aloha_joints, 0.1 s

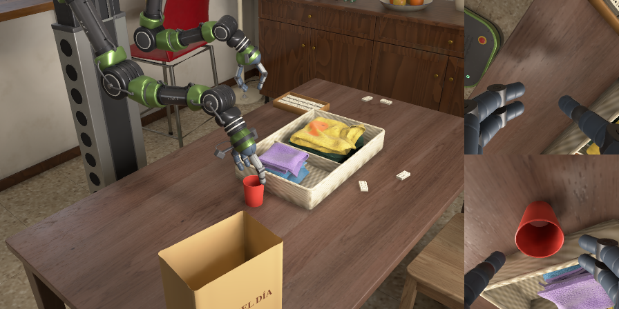R joints -4 21 76 -8 -55 -144, 683 -162 107, 11 25 -96, -91 41 0, 79, tips 0 -49 146, 12 48 147, -12 48 147. L joints 7 -23 131 -11 -62 -159, 399 275 152, 14 -2 -99, 90 43 12, 36, tips 0 27 145, 12 -26 146, -12 -26 147. Torso joints 665. Base. Camera 1334 -1144 864, -51 69 -51, 82 57 -4
[0.128, -0.404, 2.284, -0.195, -1.083, -2.778, 0.29, 0.000, 0.027, 0.145, 0.012, -0.026, 0.146, -0.012, -0.026, 0.147, -0.063, 0.364, 1.324, -0.142, -0.959, -2.514, 0.63, 0.000, -0.049, 0.146, 0.012, 0.048, 0.147, -0.012, 0.048, 0.147, 0.665, 0.000, 0.000, 0.000]

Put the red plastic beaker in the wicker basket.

[0.128, -0.404, 2.284, -0.196, -1.083, -2.778, 0.29, 0.000, 0.027, 0.146, 0.012, -0.027, 0.146, -0.012, -0.026, 0.147, -0.064, 0.367, 1.309, -0.144, -0.946, -2.512, 0.63, 0.000, -0.049, 0.146, 0.012, 0.048, 0.147, -0.012, 0.048, 0.147, 0.665, 0.000, 0.000, 0.000]
